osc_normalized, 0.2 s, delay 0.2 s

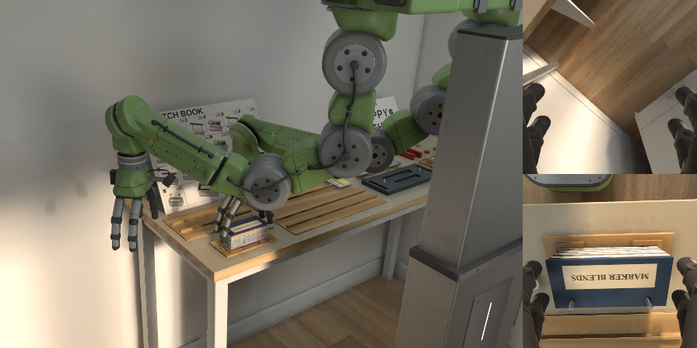R 410 199 53, 0 0 -100, -2 100 0, 126, tips 19 -74 147, 18 74 147, -18 74 147, -18 -74 146. L 381 510 144, 0 0 -100, -72 69 0, 126, tips 18 72 147, 18 -72 147, -18 -71 147, -18 71 147. Base. Camera -585 902 711, 73 -56 -39, -59 -81 4

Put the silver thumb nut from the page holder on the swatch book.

[0.026, -0.089, 0.112, -0.004, -0.041, -0.185, -0.98, 0.000, 0.033, 0.005, 0.000, -0.034, 0.000, 0.000, -0.034, 0.000, 0.000, 0.037, 0.000, 0.000, 0.000, 0.000, 0.000, 0.000, 0.000, -1.00, 0.000, 0.000, 0.000, 0.000, 0.000, 0.000, 0.000, 0.000, 0.000, 0.000, 0.000, 0.000, 0.000, 0.000, 0.000]
